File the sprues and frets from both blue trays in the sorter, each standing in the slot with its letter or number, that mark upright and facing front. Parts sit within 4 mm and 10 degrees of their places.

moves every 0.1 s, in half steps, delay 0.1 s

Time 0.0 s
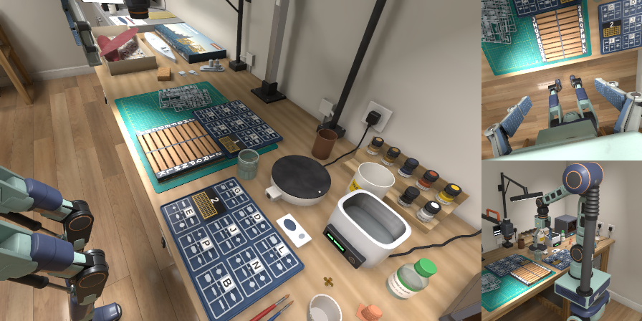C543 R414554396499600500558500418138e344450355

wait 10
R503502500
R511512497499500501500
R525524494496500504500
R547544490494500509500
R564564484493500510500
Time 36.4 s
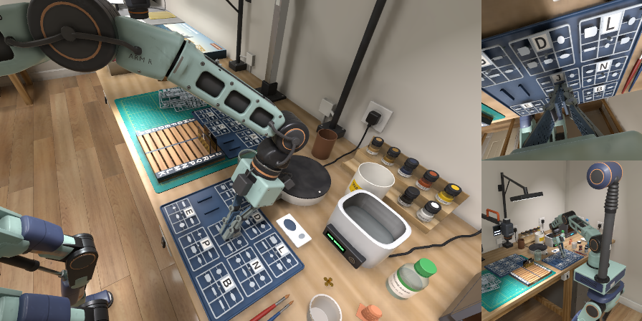C543 R500629329461589476554500416002e450524338

hold
hold
hold
hold
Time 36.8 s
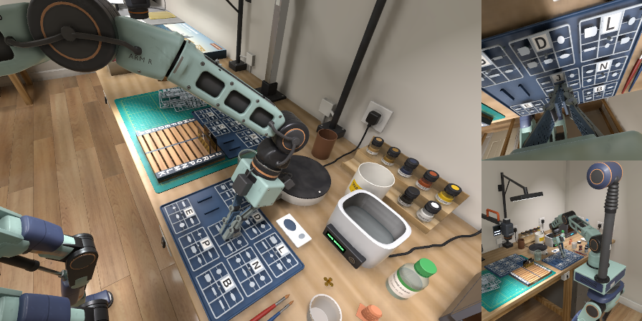C543 R500629329461589476554500416002e450524338

hold
R500498500
R500484500
R500468503
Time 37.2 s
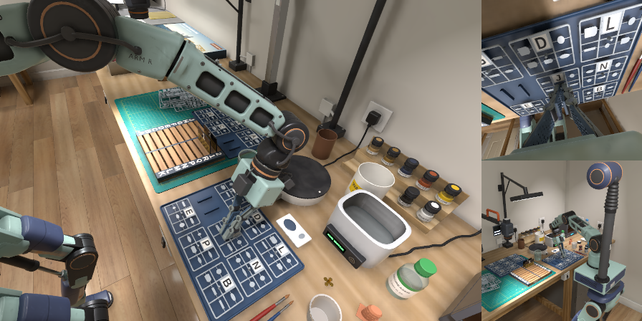C543 R499629329461589476554501416002e450523338

R495454514503500497500
R489450528505500491500
R481452552510500482500
R471458576517500475500
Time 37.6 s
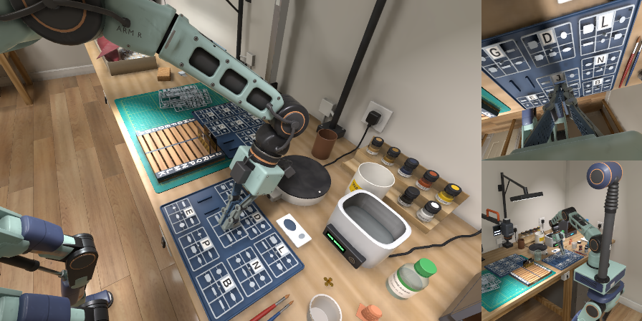C543 R498619333466592478554500416002e444508340

R466462590521500470500
R464460596521502468500e425392522
R461460596521502468500
R462462595521500470500
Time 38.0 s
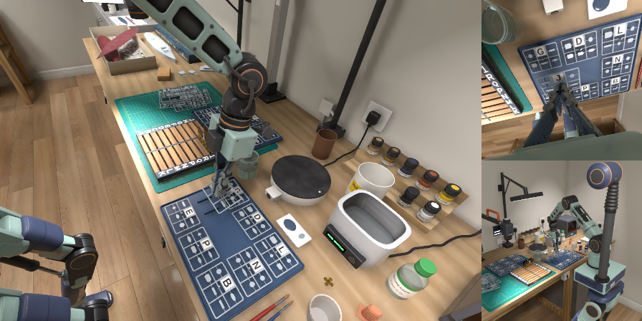C543 R491610353489599492554499416002e428484345

R464464596521500470500
R464466599521500468500
R462472597521500468500
R462478597522500469500
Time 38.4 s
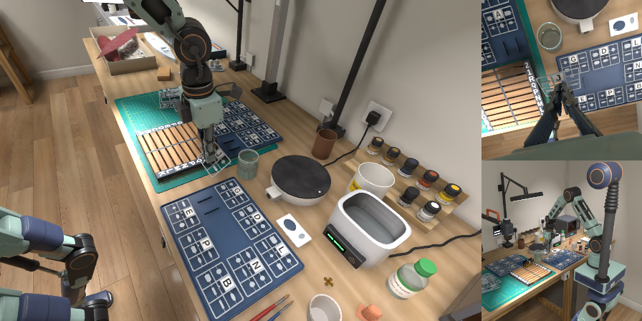C543 R483603374514599507554499416002e413470347

R464486599522500469500
R463490603522500466500
R460496606522500466500
R461500604521500468500
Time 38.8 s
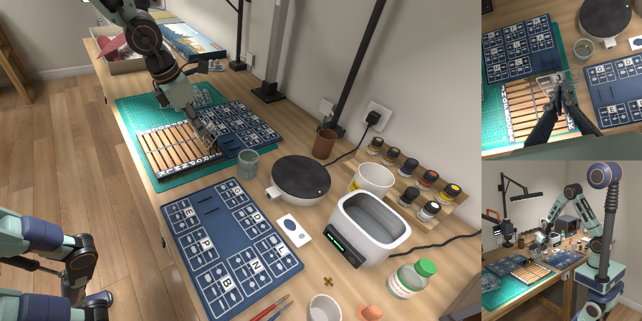C543 R475600393534592521553499415002e404467351

R464504604521500468500
R463504606522500466500
R464504601521500468500
R468508591518500468500
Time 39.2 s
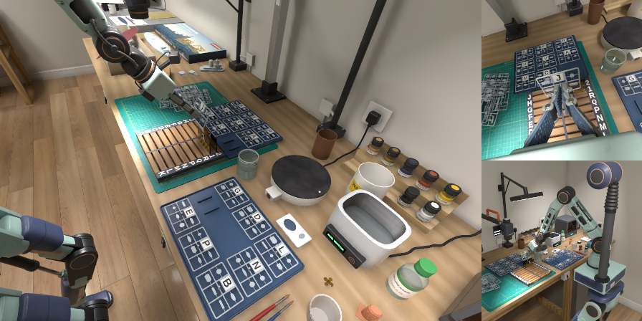C543 R466601419558574535553500415002e390473372

R476526570518500471500
R484546545518500473500
R490570523517500475500
R496584507514500478500
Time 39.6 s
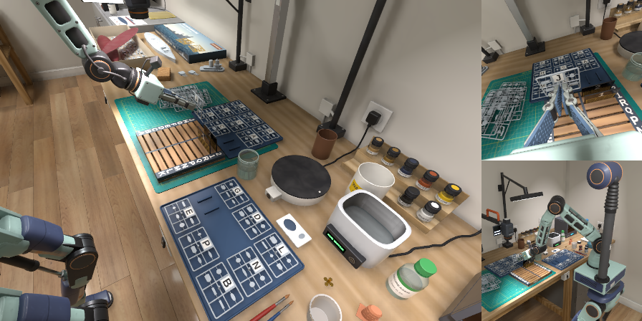C543 R462608432572555543552499415002e386490389

R502570504509498487500
R505548504
R503520500501500498500
R501506498
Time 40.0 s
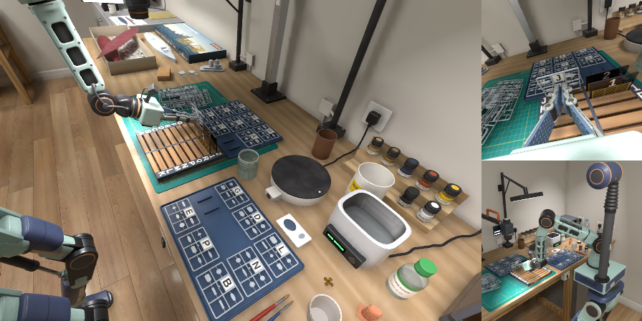C543 R462622433576546546552499415002e388504396

R500500500
hold
R500500500497500500500
R498500499491500498500
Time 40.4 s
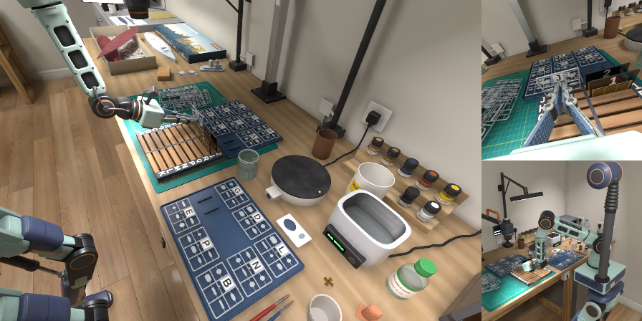C543 R462622433576546546552499415002e388504396

R498500499488500495500
R497506500490500496500
R498512499
R499512502
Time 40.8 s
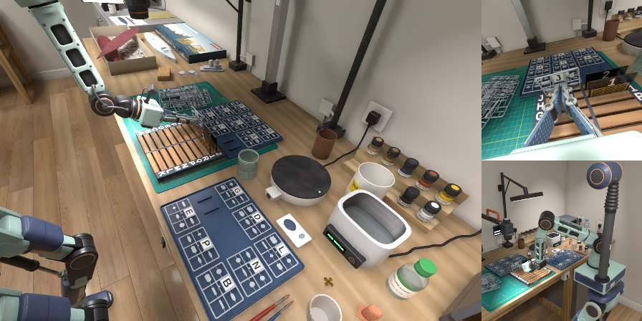C543 R461623433577547543552492415002e386504397

R497508503
R499510502503500503500
R501514498509500505500
R503516497509500505500
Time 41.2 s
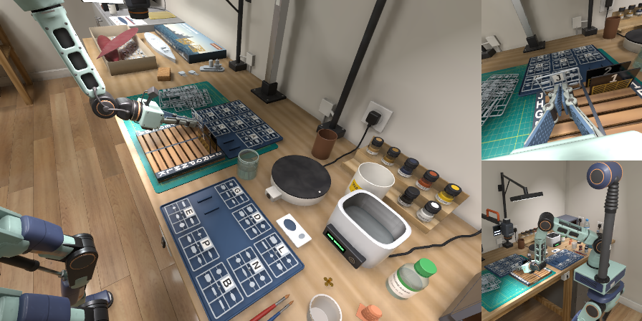C543 R461626433576547544552495415002e387507397

R501514496507498504500
R500508497
hold
hold
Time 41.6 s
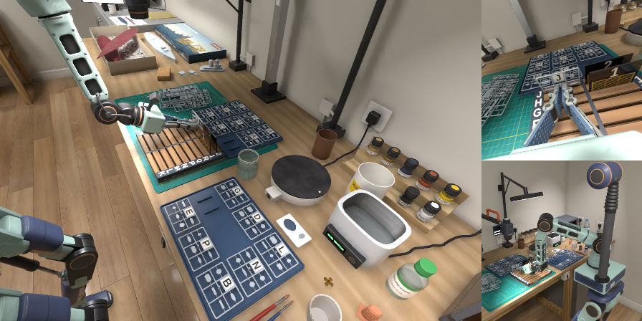C543 R461627432575547546553499415003e389509397

hold
hold
hold
hold
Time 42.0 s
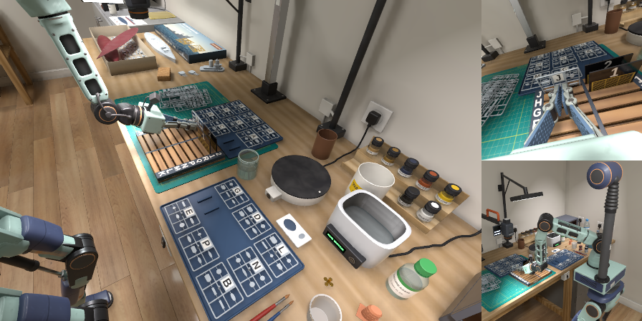C543 R461627432575547546553499415003e389509397

hold
hold
hold
hold
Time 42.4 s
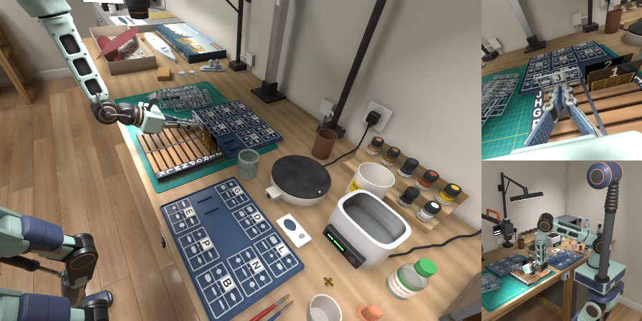C543 R461627432575547546553499415003e389509397

hold
R500502500499502502510
R500502500499502502508
R502500501500500500500
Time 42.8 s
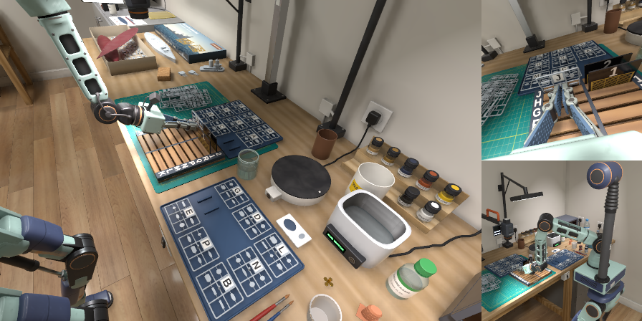C543 R461627432576547545552499415013e389508397

R502500501
R497496497
R488488492
R484482488498500506500
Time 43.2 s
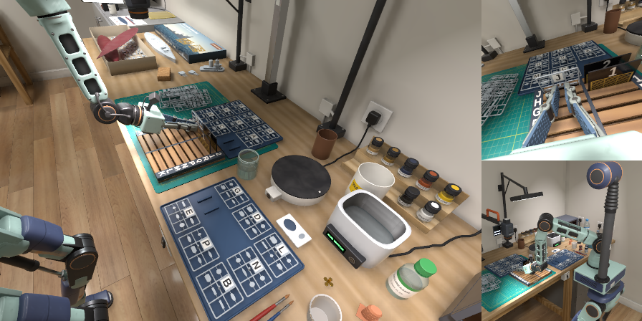C543 R460626431576547546552499415014e389507397

R488482489492500512500
R498482490488500519500
R502482489485500526500
R503480487481500531500
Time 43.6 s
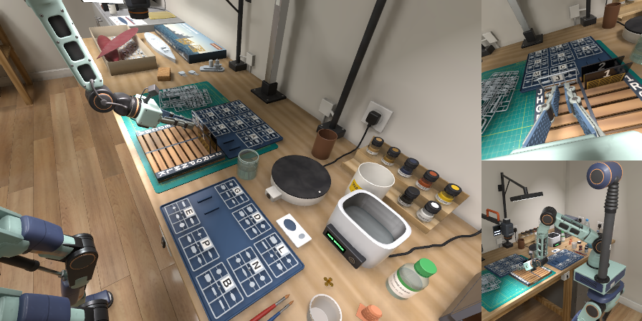C543 R459622429568560541552499415014e390495390

R505478488479502532500
R505480488479502532500
R503482487479500532500
R503480487481500534500
